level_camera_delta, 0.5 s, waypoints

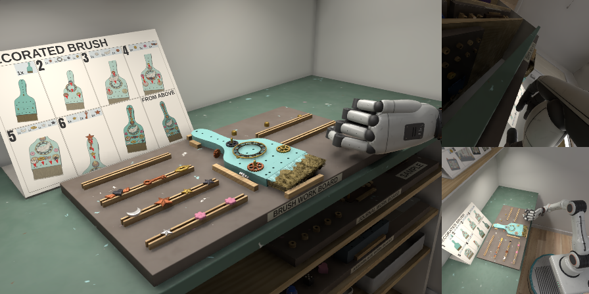R 249 338 851, -64 4 77, -77 0 -64, 25, tips 24 34 155, 24 99 156, 9 62 105, -14 57 92, -31 56 82. Base. Camera 1205, -2 41 91, 100 4 0

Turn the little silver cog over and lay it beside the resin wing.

R501472500500500500501t500500500i499499500m500500501r500500501l501499502 B500500500
